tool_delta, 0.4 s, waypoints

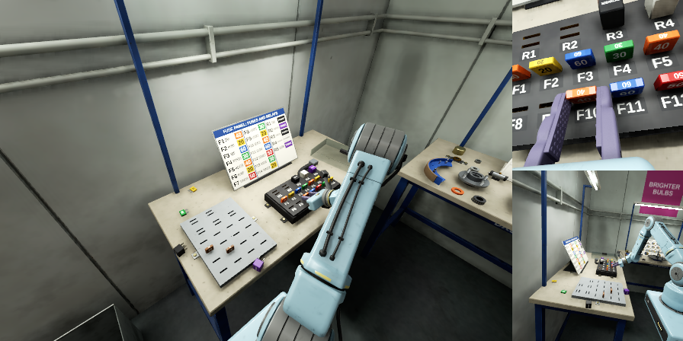R 225 652 663, -53 50 68, 78 0 62, 28. Base. Head -38 38. Camera 713, 0 62 78, 100 0 0

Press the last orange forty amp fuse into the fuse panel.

R500499499500500500510 B500500501 E501500
